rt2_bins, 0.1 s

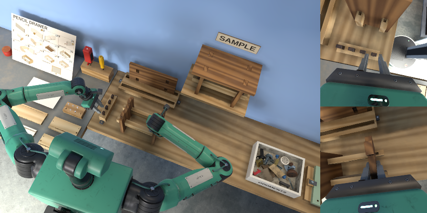R 527 -177 139, 44 -3 -90, -7 -100 -1, 18. L 516 166 104, 0 -48 -88, -100 0 0, 31. Base. Camera -134 -253 1541, 48 6 -88, 29 -95 9

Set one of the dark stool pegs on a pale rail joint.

0 128 128 128 128 128 128 255 128 129 127 128 129 126 184 128 128 128
